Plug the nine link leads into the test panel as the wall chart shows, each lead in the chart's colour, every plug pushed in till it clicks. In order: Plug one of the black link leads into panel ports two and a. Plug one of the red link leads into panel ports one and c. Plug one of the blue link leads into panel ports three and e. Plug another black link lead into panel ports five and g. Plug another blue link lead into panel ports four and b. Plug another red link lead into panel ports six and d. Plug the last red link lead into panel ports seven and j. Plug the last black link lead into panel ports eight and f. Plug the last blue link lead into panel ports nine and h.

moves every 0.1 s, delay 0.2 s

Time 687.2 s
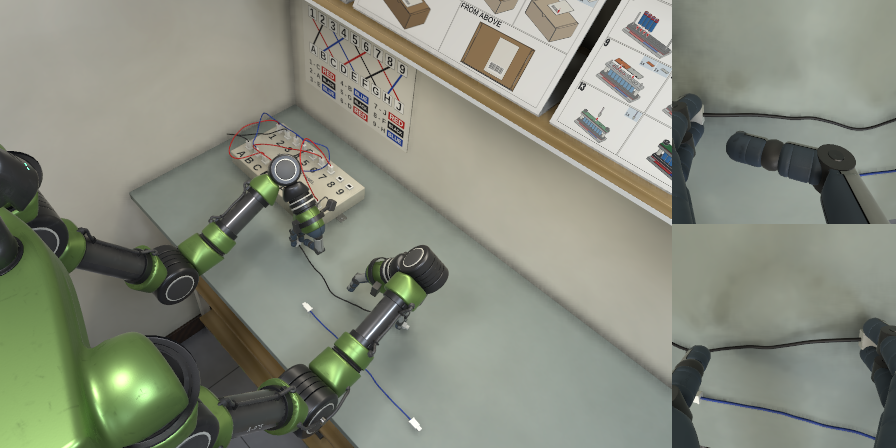C549 R525795443489599508581514443123t500430646i512569646m488570647e487762368 L489795478509599489563486424029t500473616i512428646m488427646e411768443

L499506499
L499508499
L499508499
L498510499
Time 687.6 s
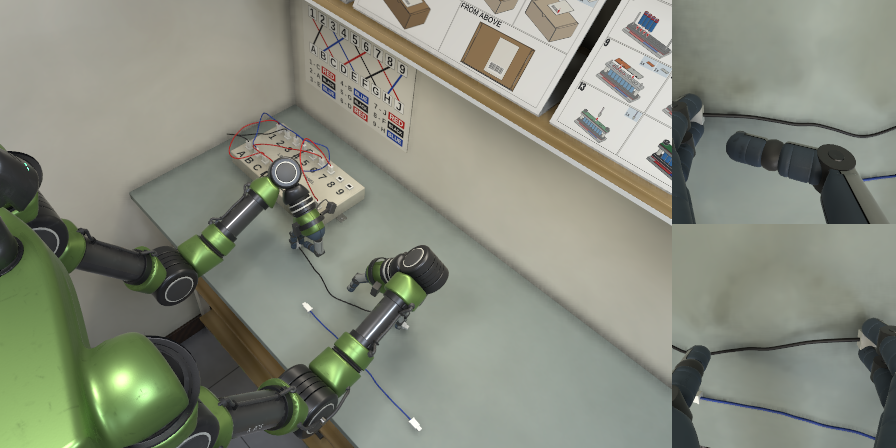C549 R525795443489599508581514443122t500430646i512569646m488569647e487762368 L489797478509599489563486424029t500473616i512428646m488427646e410768443

L498512499
Ri500500501 L498515499
L497518499
L497520499
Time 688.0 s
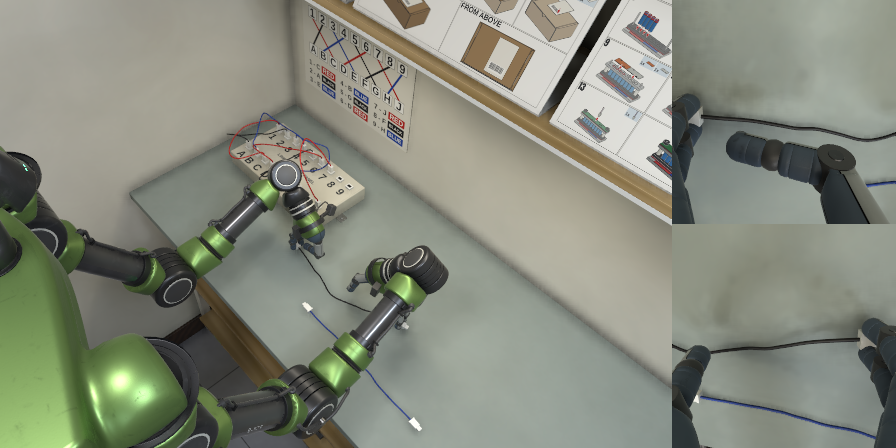C549 R525795443489599508581514443122t500430646i512569646m488569647e487762368 L488798478509599491563488423030t500473616i512427646m488425646e410768442

L496522499i500505501m500507501
L495524499i500510502m500510502
Li500515504
Ri500501499 L496520499i500519505
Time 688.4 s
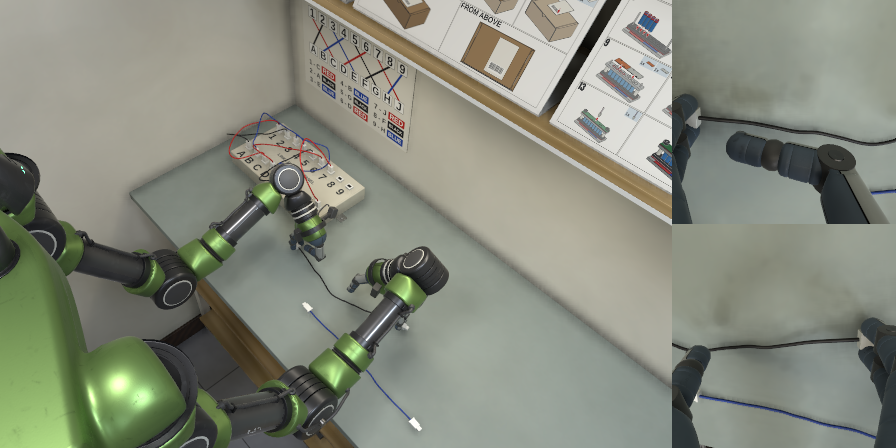C549 R525795442489599508581514443122t500430646i512568647m488569647e487762369 L489799478506600495563492423031t500473616i512426645m488424644e410768441

L497513500i500520506
L498506500i500518506
L498499500491501495500i500515506
L499494499i500513506m500507502
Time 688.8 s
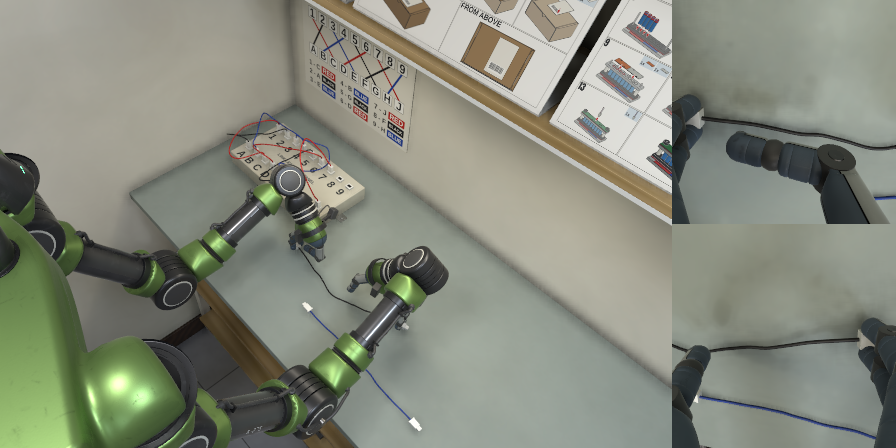C549 R525795443489599508581514443122t500430646i512569647m488569647e487762369 L488800478505600497564494423029t500473616i512429645m488427644e411769441

L500493499i500513506m500507502
Rm500500501 Li500513505
L500497498i500509503m500505501
Ri500501500 Li500503499m500503500
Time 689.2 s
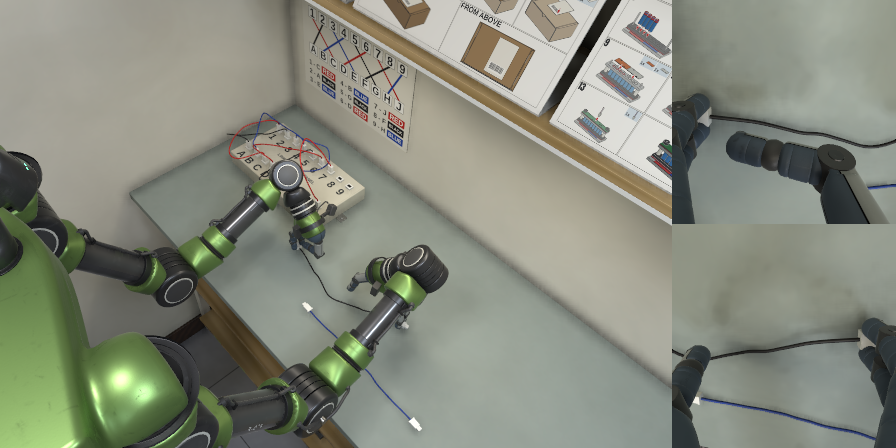C549 R525795443489599508581514443122t500430646i512569647m488569646e487762369 L488798479507599492563489423023t500473616i512435649m488433646e410768442

Li500494496
Rm500499500 L499499499500500500500i500491494
Li500490494
L500498499500500500500
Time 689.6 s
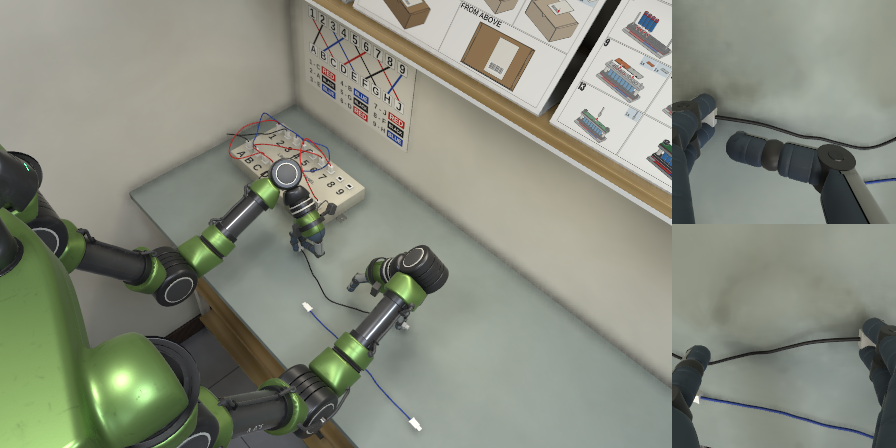C549 R525795443489599508581514443123t500430646i512570647m488570647e487762369 L489797478509599490563487423020t500473616i512437648m488435647e410768442

L500497499499500499500
Rm500499500 L501495499
L500494499
hold
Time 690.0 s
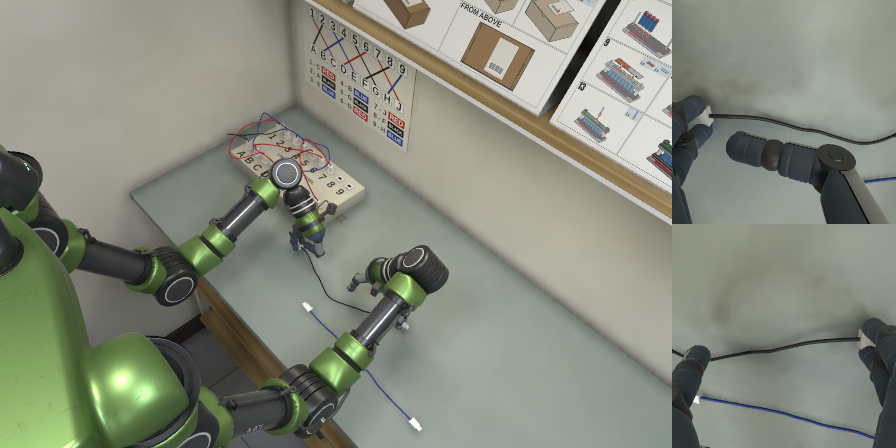C549 R525795443489599508581514443122t500430646i512569647m488569647e487762368 L489797478509599490563487423024t500473616i512431644m488434646e410768442

Rm500499500
L500498500
Ri500500499
Rm500499500
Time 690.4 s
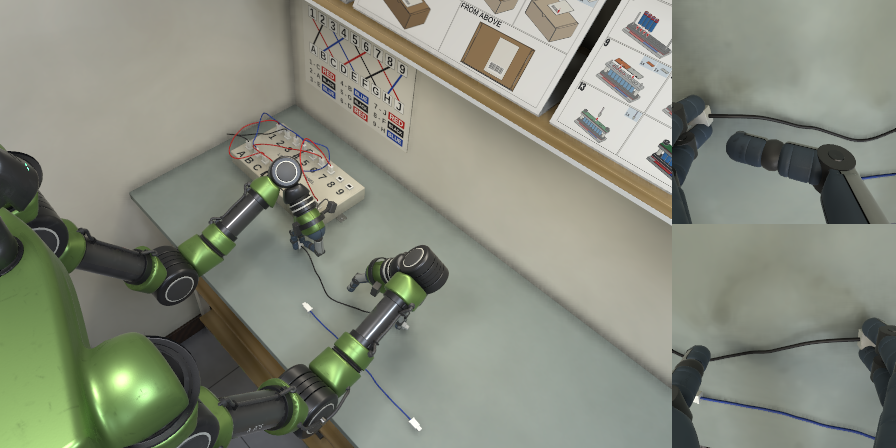C549 R525795443489599508581514443122t500430646i512569647m488569647e487762368 L489796478509599489563486423024t500473616i512431644m488434646e410768443

L499500499
hold
R499498499i500501500 L499498499
R499493499 L499493499
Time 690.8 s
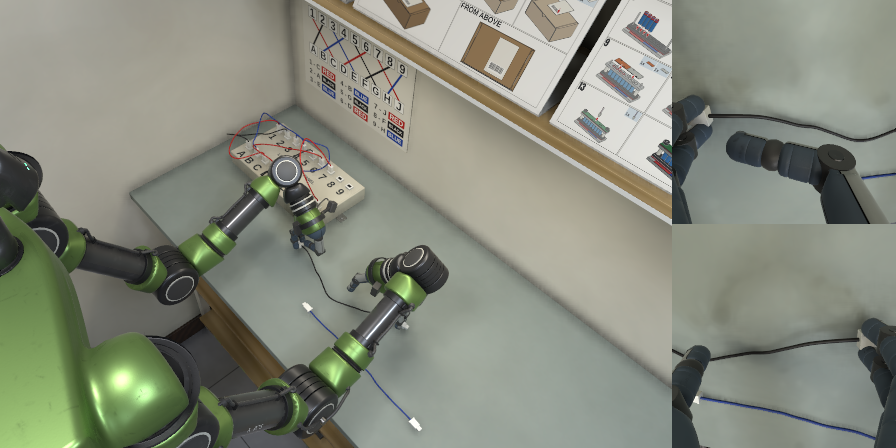C549 R525795443489599508581514443122t500430646i512568646m488569647e487762368 L489796478509599489562486423024t500473616i512431644m488434646e411768443

R499486499 L500486499
R498479501i500501500 L501480498
R497477502 L502477497
R497482502 L502483497
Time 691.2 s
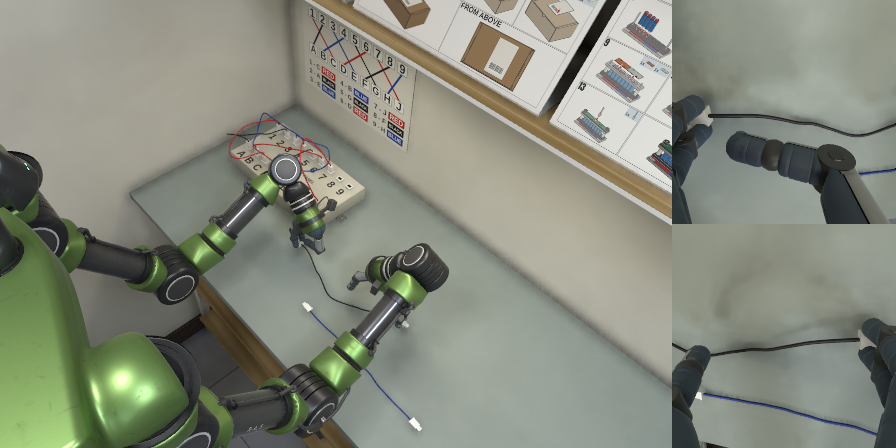C549 R525793443489599508581514443122t500430646i512569646m488569646e487762369 L489793478509599489562486423024t500473616i512431644m488434646e411768443

L501490498
hold
R499499499
hold
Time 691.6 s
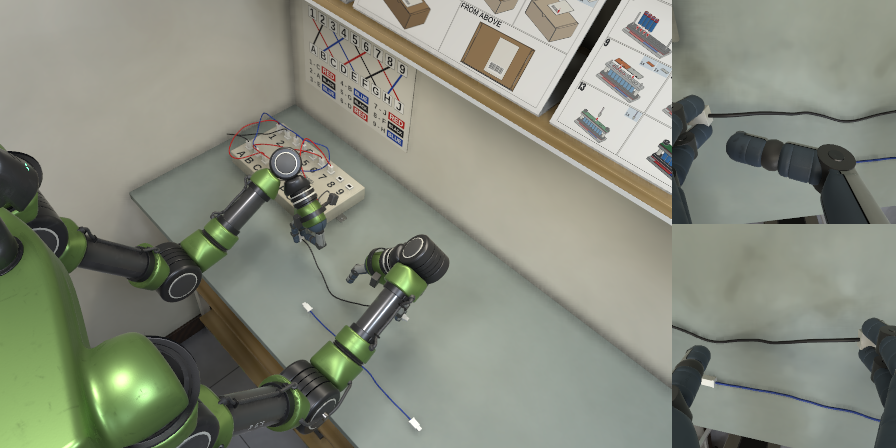C549 R525787444489599508581514443122t500430646i512569646m488569646e488761370 L490788477509599489563486423024t500473616i512431644m488434646e412766444

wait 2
L500507499
Ri500502500 L500515498
L500521497
L501522497
Ri500501500 L501518498
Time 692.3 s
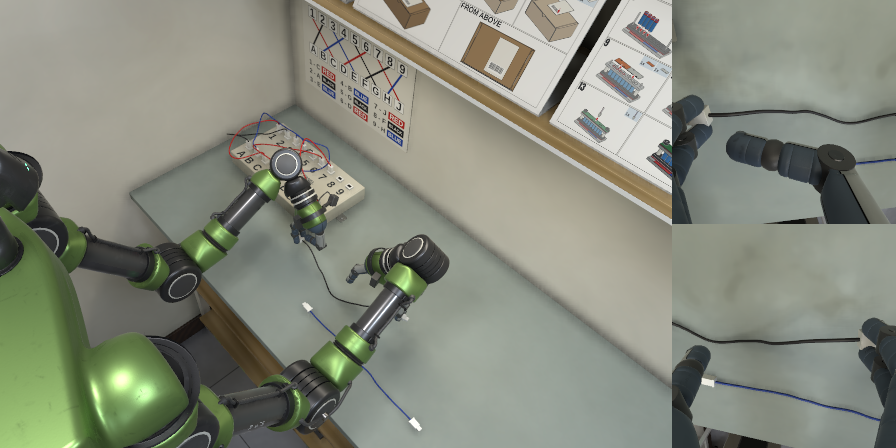C549 R525787444489599508581514443122t500430646i512569647m488569646e488761370 L490790477509599489562486423024t500473616i512431644m488434646e412767444

L500513498
hold
Rm500499501 L499503499
hold
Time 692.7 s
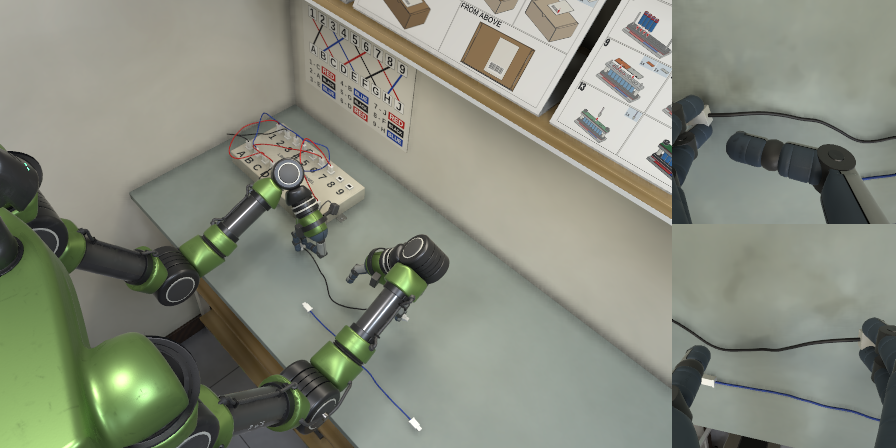C549 R525788444489599508581514443122t500430646i512569647m488569646e488761370 L490797477509599489562486423024t500473616i512431644m488434646e411768442

hold
hold
Ri500500499
Li500518503m500491499
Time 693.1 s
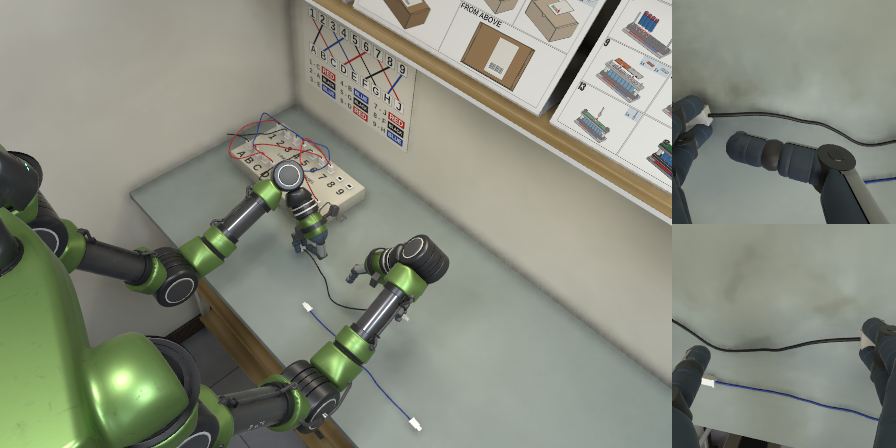C549 R525788444489599508581514443123t500430646i512570647m488570647e488761370 L490797477509599489562486423024t500473616i512430644m488434646e411768442

Li500520503m500488497
Lm500486496
L500499499m500481492
Li500507501m500484493
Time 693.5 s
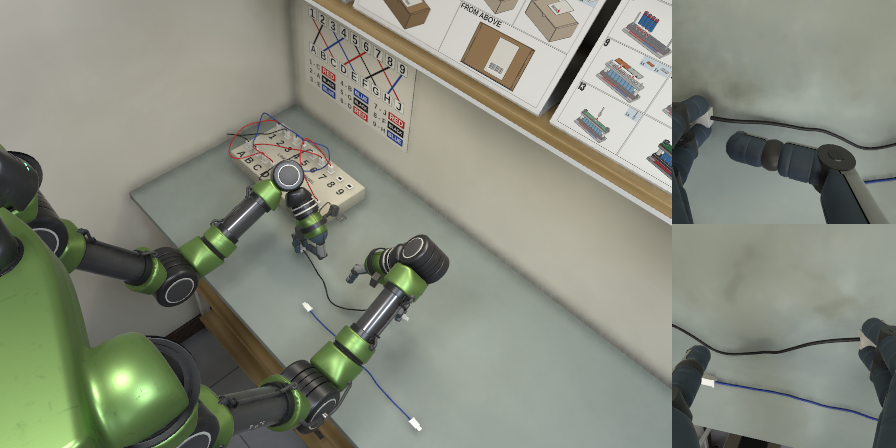C549 R525788444489599508581514443122t500430646i512569646m488569647e488761370 L490797477509599489563486423022t500473616i512436645m488432647e411768442

Lm500493498
Li500502500m500499501
Rm500498500 Lm500504503
hold
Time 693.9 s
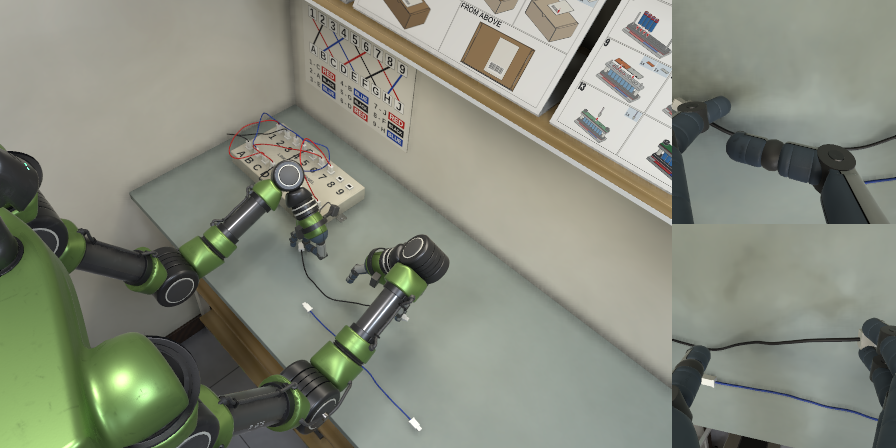C549 R525788444489599508581514443122t500430646i512569646m488569647e488761370 L490797477509599489562486423025t500473616i512450647m488412639e411768442

Ri500501500
hold
Rm500499500
Ri500501500
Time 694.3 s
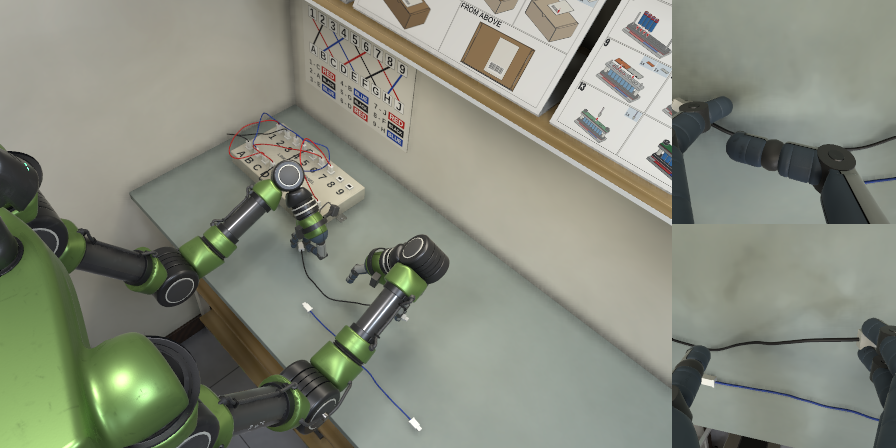C549 R525788444489599508581514443122t500430646i512569646m488568647e488761370 L490797477509599489562486423023t500473616i512451647m488416642e411768442

hold
Rm500499500 L499499499
Rm500499500 L498495499
Rm500499500 L497489500
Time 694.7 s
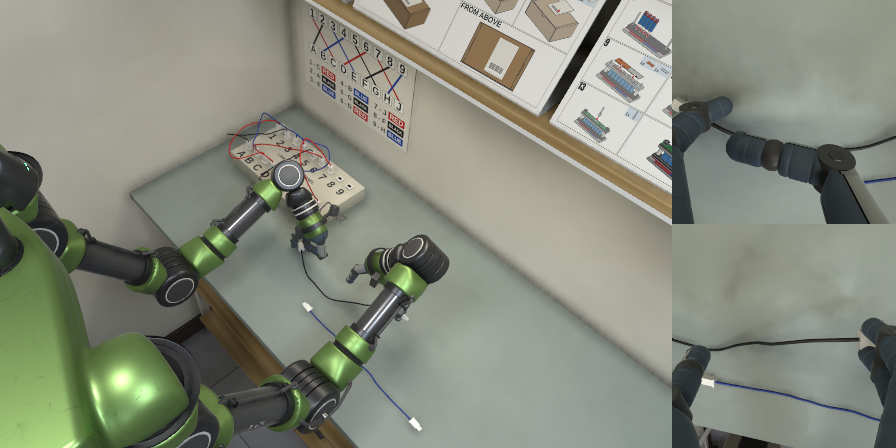C549 R525788444489599508581514443122t500430646i512569647m488569646e488761370 L490797477509599489562486423023t500473616i512451647m488416642e411768442

Rm500499500 L497483501
Rm500500501 L497480502
L498484503499500501500
L497491503
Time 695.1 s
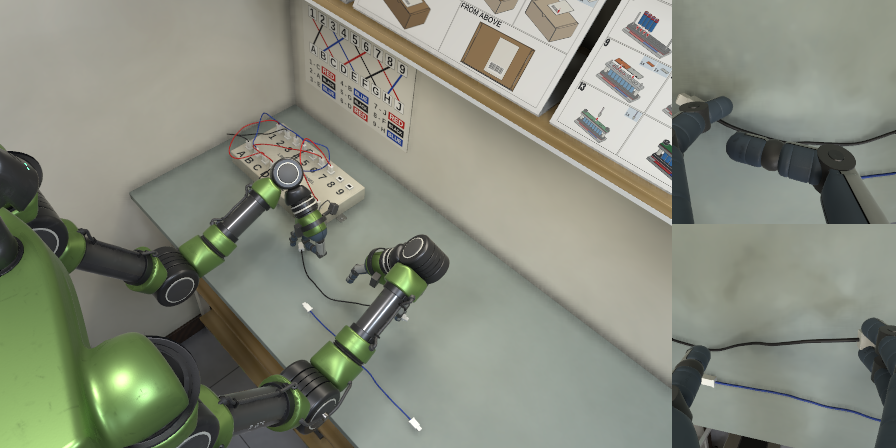C549 R525788444489599508581514443122t500430646i512569647m488569646e488761370 L490795477509599489562486423023t500473616i512451647m488416642e411768442

Ri500501500m500499500 L498496502
hold
hold
hold
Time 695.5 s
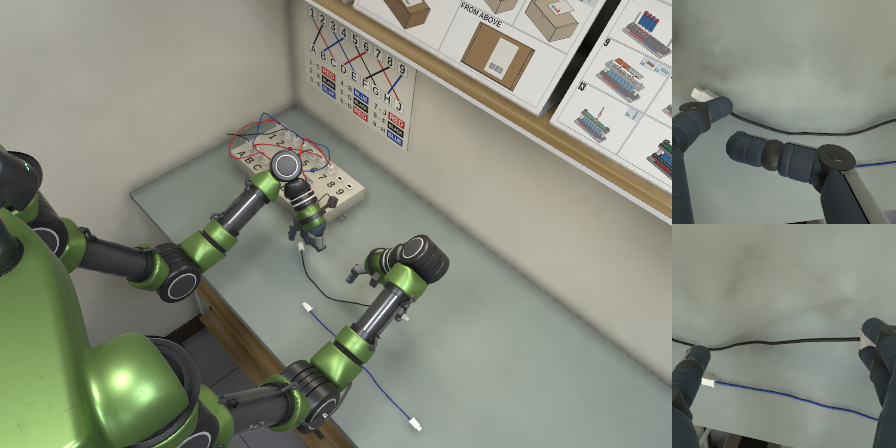C549 R525788444489599508581514443122t500430646i512569647m488569647e488761370 L489791478508599489563486423023t500473616i512451647m488416642e412767444

L498499500t500514513i500510500m500524507
Lt500550529i500501500m500537505
L497500500t500578528i500492500m500525503
Lt500572519i500480500m500502499
